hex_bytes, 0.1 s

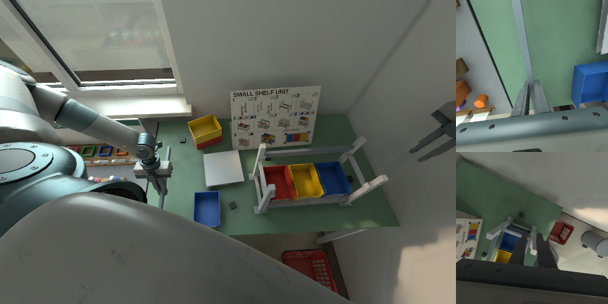R 595 517 313, 0 100 0, 31 0 -95, 22. L -278 792 293, 1 97 -25, 100 0 4, 12. Base. Head 27 58. Camera 866, 0 85 53, 100 0 0

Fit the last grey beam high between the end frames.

800800800800800800D347C28D974A82180D881FFF800800800800800
